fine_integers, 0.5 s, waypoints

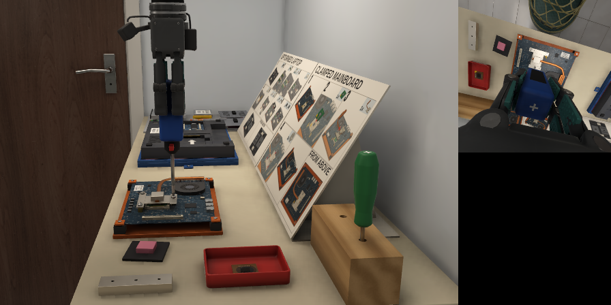R 574 128 220, 0 -1 -100, -29 96 -1, 42. Base. Camera 874 -703 365, -22 94 -26, 97 23 0
57369,12818,22035,4577,-31057,188,4168,0,0,0

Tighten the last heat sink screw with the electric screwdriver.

57381,12794,21223,4564,-31004,171,3608,0,2,2
